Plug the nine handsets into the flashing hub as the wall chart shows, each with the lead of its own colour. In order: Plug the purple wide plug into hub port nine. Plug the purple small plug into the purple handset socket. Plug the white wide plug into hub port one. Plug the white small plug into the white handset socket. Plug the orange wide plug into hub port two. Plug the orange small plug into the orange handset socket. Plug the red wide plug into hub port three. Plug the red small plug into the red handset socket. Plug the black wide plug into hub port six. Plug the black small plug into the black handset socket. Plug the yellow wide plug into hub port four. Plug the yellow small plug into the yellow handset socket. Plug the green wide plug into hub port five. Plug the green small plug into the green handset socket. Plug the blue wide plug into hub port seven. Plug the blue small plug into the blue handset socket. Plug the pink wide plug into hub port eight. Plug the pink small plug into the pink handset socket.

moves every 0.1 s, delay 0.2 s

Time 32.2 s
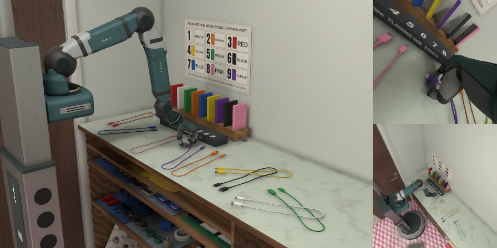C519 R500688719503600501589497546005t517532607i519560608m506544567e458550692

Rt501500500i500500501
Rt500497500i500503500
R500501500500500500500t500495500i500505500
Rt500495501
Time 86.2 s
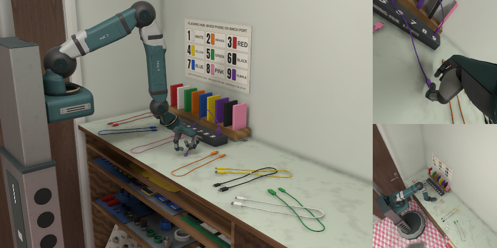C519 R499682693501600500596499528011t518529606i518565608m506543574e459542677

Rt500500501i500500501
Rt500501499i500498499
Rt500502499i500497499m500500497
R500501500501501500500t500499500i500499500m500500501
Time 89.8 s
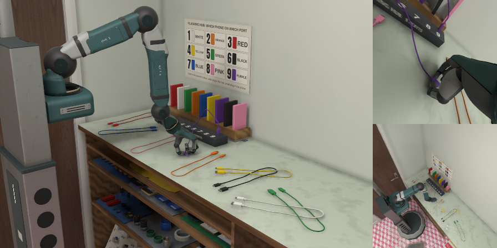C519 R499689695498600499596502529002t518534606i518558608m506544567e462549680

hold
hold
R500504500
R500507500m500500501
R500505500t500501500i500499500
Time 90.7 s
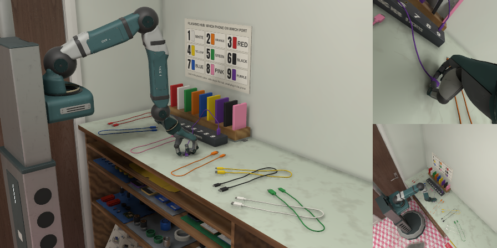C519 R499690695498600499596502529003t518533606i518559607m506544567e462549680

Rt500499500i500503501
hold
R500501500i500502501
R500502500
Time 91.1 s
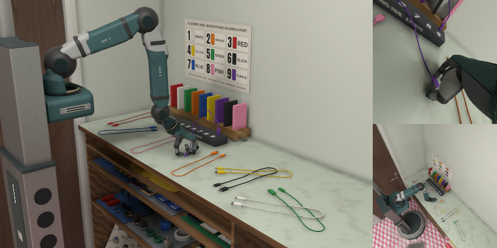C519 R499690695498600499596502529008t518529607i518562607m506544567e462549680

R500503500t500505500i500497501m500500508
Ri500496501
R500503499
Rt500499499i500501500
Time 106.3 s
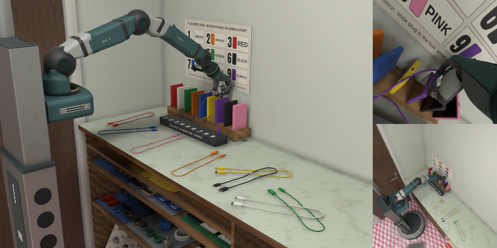C519 R541646767505600503582494557002t517535606i519557607m507545563e453553702

hold
hold
R498506502
R499505501
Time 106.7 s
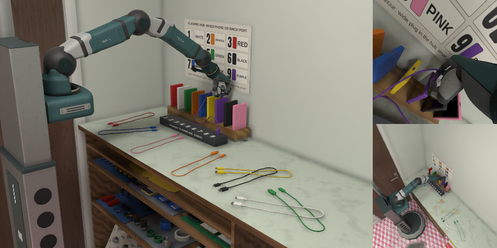C519 R541647767504600503582495557001t517535606i519557607m507545563e453554702

R500505499
hold
hold
R500502500498498499500
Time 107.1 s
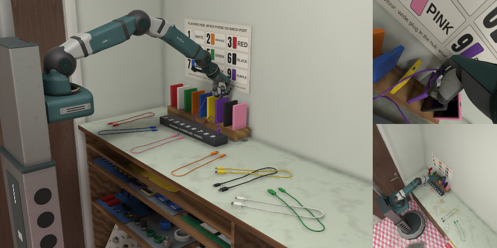C519 R541647767504600503582495557002t517535606i519557607m507545563e453554702

R500500500497496498500t502512494i502489493
Rt501504498i501496498
R500500500499498499500t500499500i500501500
R500500500499499500500t500497501i500503500
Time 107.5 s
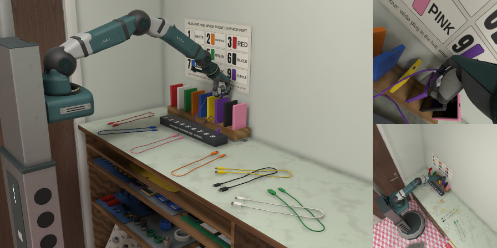C519 R541647767506600501580495560001t517535606i518557607m507545563e453553702

Ri500502500
Rt500498500
R502500500
R505495495t500501499i500502500
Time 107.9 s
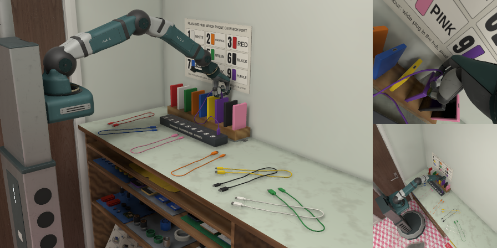C519 R541647767506600500579495560004t517532607i518559607m507545563e453553702

R507489489499500499500
R503478486499500499500i499502500
R496467486t499495500i498508500m500500501
R492459488499500500500t498485502i497518501m500499505
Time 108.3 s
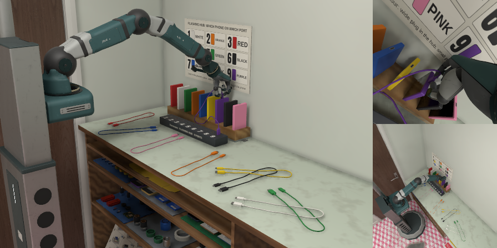C519 R542645765507600499579495561005t517532606i519559607m507545563e453552701

R493456486t498482510i497525515m500498507
R495464474499503501500t499481516i498522518m500498508
R497476460500506502500t500483515m500500506
R498489450499507502500i500504505m500501504
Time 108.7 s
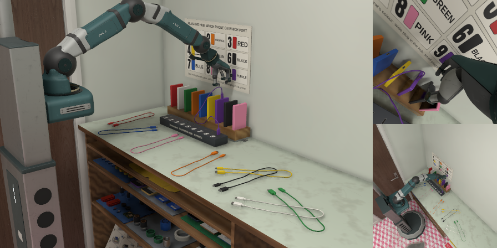C519 R540627758508600498580495560029t515518612i515581616m507543569e447535694

R498499447499508502500i500501501
R498508447499509503500
R498514447499509503500
R498518447499508502500
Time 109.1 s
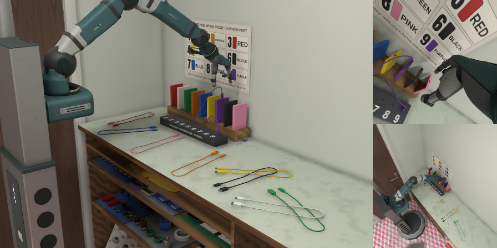C519 R538623740506600498585497552048t516504624i515590625m507544573e445528687

R499519448499508502500m500500501
R499520448500509502500
R499520448500509502500
R498520448500509502500
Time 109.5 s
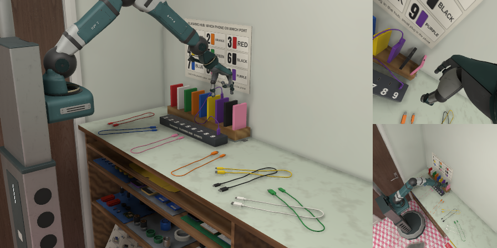C519 R537631715501600496592500539048t516504624i515590625m507544574e446524677

R498520448500509502500
R498520448500510502500
R498520448500510502500
R498520448500510502500
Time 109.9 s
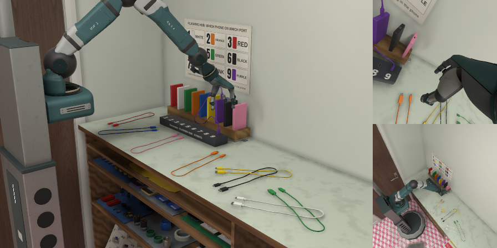C519 R536638696499600497596502528048t516504624i515590625m507544574e448525671

R498520447500510502500
R498520447500510502500
R498520448500510501500
R498520448500510501500
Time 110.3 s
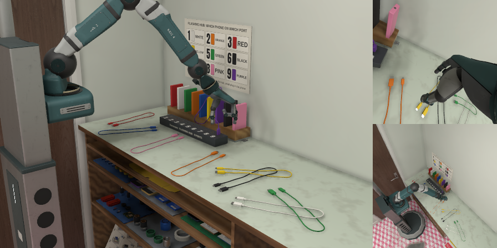C519 R535648672495600497599506511048t516504624i515590625m507544574e453528661

R497520447500510502500
R497519447500510502500
R497520447500511501500
R497520448500511501500
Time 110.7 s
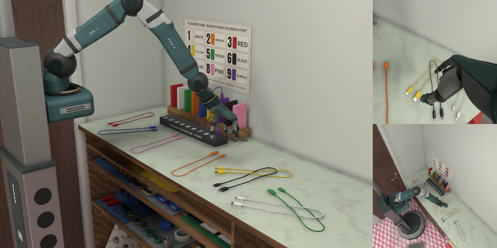C519 R534656653492600499600508498048t516504624i515590625m507544574e455532653

R497520448500510502500
R497520448500510502500
R497520448500510501500
R497520448501510501500
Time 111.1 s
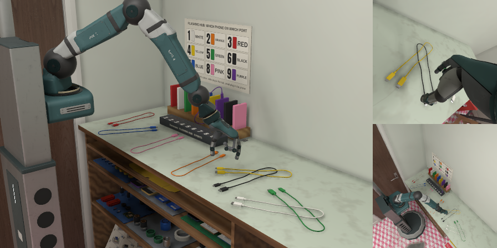C519 R533665631490599501598510482048t516504624i515590625m507544574e459538643

R497519450501510501500
R497516455500508501500
R497514462500506501500
R498514470500505500500
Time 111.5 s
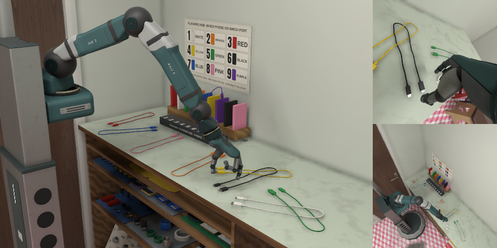C519 R532673610488599504594513468048t516504624i515590625m507544574e461547631

R498514478500504500500
R499513488
R499512495500501500500
R498509496
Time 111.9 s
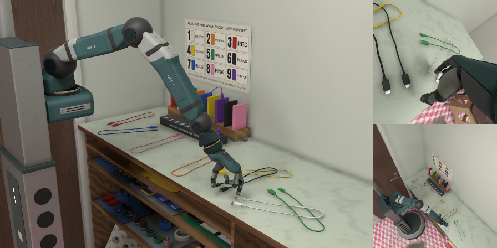C519 R532680597487599506591514460048t516504624i515590625m507544574e461555624

R496507495500501500500
R494504493500502500500
R493501491500502499500
R494501489500502500500
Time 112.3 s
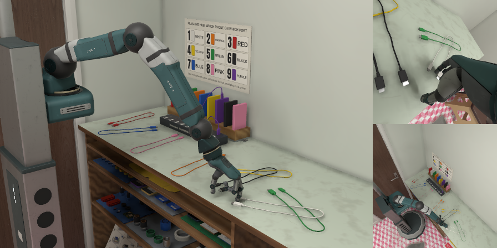C519 R531684595487599506590514459048t516504624i515590625m507544574e461557622

R495500488500502500500
R496500487500502500500
R497501488500502500500
R499500492
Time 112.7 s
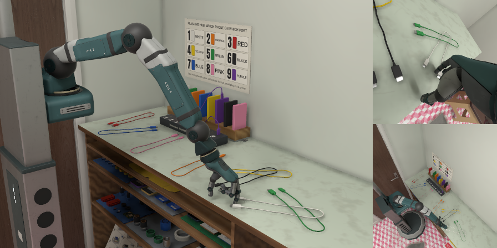C519 R528684590488599506589514456048t516504624i515590625m507544574e460557620

hold
hold
hold
R500491501
